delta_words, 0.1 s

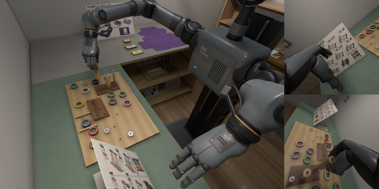R -220 454 654, 1 100 0, -8 0 -100, 22, tips 17 26 123, 25 66 125, 6 63 125, -13 42 57. L 158 391 151, 0 100 0, 90 0 44, 96, tips 17 13 122, 29 -106 123, 6 -107 125, -18 -107 121. Base. Camera 660, 4 71 70, 100 -5 0

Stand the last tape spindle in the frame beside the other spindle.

R down 15 close 14t501511498i500494499m500495498r500499500 L right 0 B500500500
